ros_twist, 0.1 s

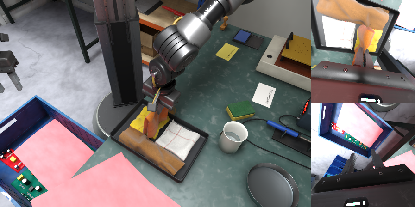R 334 -383 209, 11 0 -99, 4 100 0, 45. L 468 81 138, -9 -9 -99, -72 -68 13, 5. Base. Camera 898 -17 741, -60 13 -79, 21 98 0

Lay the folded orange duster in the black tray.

right_twist: {linear: {x: 0.000, y: 0.000, z: 0.000}, angular: {x: 0.00, y: 0.00, z: 0.00}}
right_gripper: {position: 0.045}
left_twist: {linear: {x: 0.022, y: 0.010, z: -0.048}, angular: {x: 0.00, y: 0.00, z: 0.00}}
left_gripper: {position: 0.003}
cmd_vel: {linear: {x: 0.000, y: 0.000}, angular: {z: 0.00}}
